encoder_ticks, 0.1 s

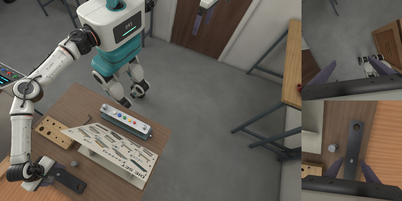R joints 90 81 -117 42 -70 73 -56, 319 -749 34, -1 0 -100, 24 -97 0, 72. L joints -21 131 37 99 -51 93 -150, 407 330 346, 0 0 -100, 0 -100 0, 128. Torso joints 329. Base. Camera 686 -488 910, -28 38 -88, 76 64 4
3076,2967,718,2530,1254,2876,1415,72,1811,3539,2467,3170,1467,3102,343,128,329,0,0,2048

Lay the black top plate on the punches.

3032,2954,714,2516,1292,2846,1403,72,1811,3539,2467,3170,1467,3101,343,128,329,0,0,2048
